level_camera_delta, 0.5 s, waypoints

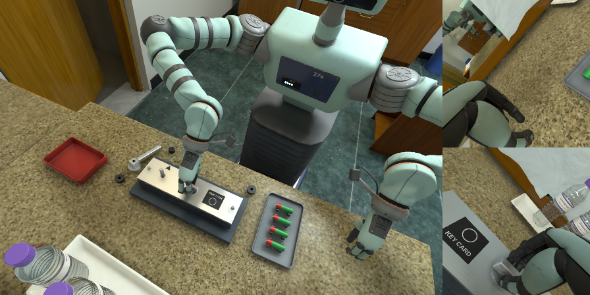R -38 566 305, 0 100 0, -42 0 -91, 10, tips 13 27 104, 20 50 106, 5 50 106. L 338 536 151, 0 100 -1, 43 1 90, 6, tips 13 -25 103, 14 -49 104, 5 -37 61. Base. Camera 646, 6 79 61, 100 -8 0

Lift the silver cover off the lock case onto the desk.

R500501501500500500490t503523490i497486494m499487493 L500500500500500500504t499502501i499495501m500500501 B500500500
